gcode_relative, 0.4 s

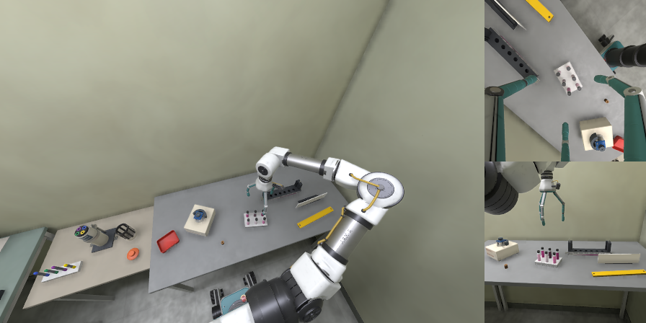R 427 -284 263, 0 0 -100, -25 97 0, 136, tips 0 -74 200, 65 38 200, -64 38 200. Base. Camera 66 -37 1061, 62 -23 -75, -36 -93 0

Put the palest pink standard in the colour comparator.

G91 G1 X-4.6 Y5.2 Z-24.4 A0.1 B0.4 C15.6 S103.3
M100 (thumb) 0.0 15.0 0.0
M100 (index) -13.0 -7.7 -0.1
M100 (middle) 12.2 -7.7 -0.1
